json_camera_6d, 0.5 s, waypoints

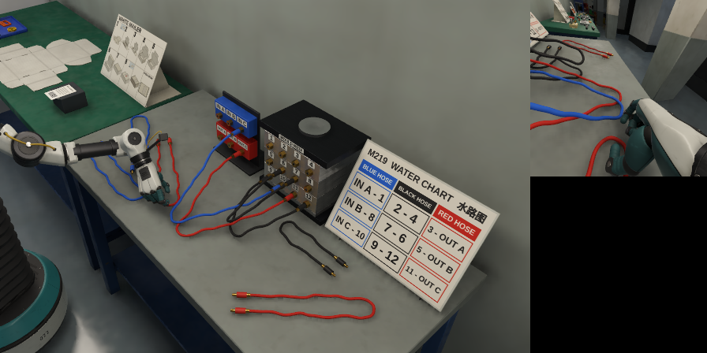R -318 73 1683, 43 66 62, 13 63 -76, 24, tips 16 20 107, 16 74 108, 6 43 74, -10 41 65, -21 39 59. Base. Camera 2010, 1 -77 -64
{"arm": {"position": [-0.318, 0.073, 1.683], "rotation": [0.893, -0.409, -0.187, 0.129, 0.631, -0.765], "gripper": 0.024, "thumb": [0.016, 0.020, 0.107], "index": [0.016, 0.074, 0.108], "middle": [0.006, 0.043, 0.074], "ring": [-0.010, 0.041, 0.065], "little": [-0.021, 0.039, 0.059]}, "base": [0.000, 0.000, 0.000]}

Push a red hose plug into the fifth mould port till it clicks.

{"arm": {"position": [-0.317, 0.062, 1.674], "rotation": [0.893, -0.409, -0.186, 0.129, 0.631, -0.765], "gripper": 0.024, "thumb": [0.017, 0.019, 0.106], "index": [0.016, 0.074, 0.108], "middle": [0.006, 0.043, 0.074], "ring": [-0.010, 0.041, 0.065], "little": [-0.021, 0.039, 0.059]}, "base": [0.000, 0.000, 0.000]}
